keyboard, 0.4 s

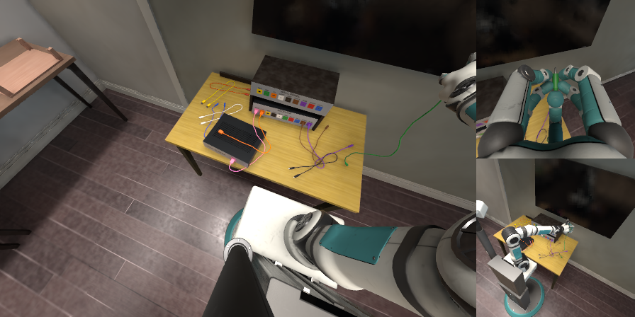R 644 309 396, 68 31 66, 26 74 -62, 20, tips 0 -22 147, 21 -7 147, 9 6 144, 12 -17 93, -9 -6 144. Base. Camera 1637, 0 91 42, 100 0 0

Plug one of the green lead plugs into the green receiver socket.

> a45 f57 s3 k5 q3 j4 x15
